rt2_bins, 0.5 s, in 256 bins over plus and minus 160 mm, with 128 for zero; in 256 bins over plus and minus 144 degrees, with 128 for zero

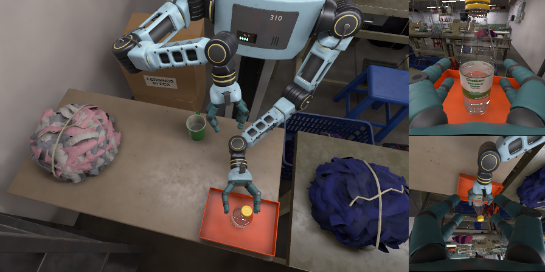R 437 -44 304, 39 20 -90, -33 94 7, 52, tips 19 -34 131, 19 35 131, -19 34 131, -19 -33 131. L 636 53 114, 97 23 -1, 23 -97 0, 82, tips 19 49 131, 19 -49 131, -19 -49 131, -19 49 131. Camera 786 -20 914, -43 -12 -90, -23 97 -2

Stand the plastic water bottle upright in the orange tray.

0 128 128 128 128 128 128 136 128 128 128 128 128 128 128 128 128 128 128 128 78 117 166 126 136 128 69 128 128 128 128 128 128 128 128 128 128 128 128
